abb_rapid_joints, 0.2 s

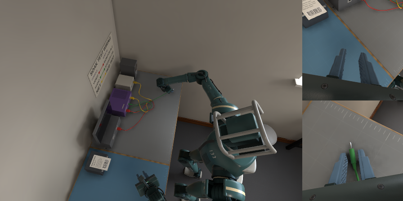R joints 81 66 -101 78 -107 101 150, 385 -548 16, -42 -39 -82, -68 73 0, 22. L joints 129 74 -129 124 -79 36 -5, 457 204 191, 48 -55 -68, -76 -65 0, 26. Torso joints 357. Base. Camera 396 412 1271, 9 -54 -84, -98 -21 4
T_ROB_R: MoveAbsJ [81.1,66.2,-100.7,77.6,-107.3,101.3,150.0], vmax, fine, tool0;
T_ROB_R: g_MoveTo 21.7;
T_ROB_L: MoveAbsJ [128.8,73.6,-128.7,124.2,-78.8,36.4,-4.7], vmax, fine, tool0;
T_ROB_L: g_MoveTo 25.9;
Set_torso [356.8];
Set_base [0.0,0.0,0.0];

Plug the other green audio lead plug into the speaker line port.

T_ROB_R: MoveAbsJ [80.9,66.1,-100.7,77.4,-107.2,101.1,150.0], vmax, fine, tool0;
T_ROB_R: g_MoveTo 0.0;
T_ROB_L: MoveAbsJ [128.8,73.5,-128.7,124.1,-78.8,36.4,-4.6], vmax, fine, tool0;
Set_base [0.1,0.0,0.0];
